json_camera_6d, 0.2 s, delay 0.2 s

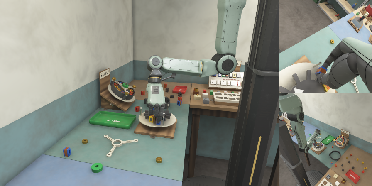R 91 118 948, 0 89 47, -1 47 -89, 8, tips 20 37 148, 21 74 150, 8 54 76, -14 52 67. Base. Camera 512, 0 -95 -32
{"arm": {"position": [0.091, 0.118, 0.948], "rotation": [1.000, 0.004, -0.013, -0.014, 0.465, -0.885], "gripper": 0.008, "thumb": [0.020, 0.037, 0.148], "index": [0.021, 0.074, 0.150], "middle": [0.008, 0.054, 0.076], "ring": [-0.014, 0.052, 0.067]}, "base": [0.000, 0.000, 0.000]}

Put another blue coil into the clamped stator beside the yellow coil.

{"arm": {"position": [0.092, 0.114, 0.957], "rotation": [1.000, 0.007, -0.011, -0.013, 0.443, -0.896], "gripper": 0.000, "thumb": [0.021, 0.044, 0.147], "index": [0.022, 0.066, 0.148], "middle": [0.008, 0.054, 0.076], "ring": [-0.014, 0.052, 0.067]}, "base": [0.000, 0.000, 0.000]}
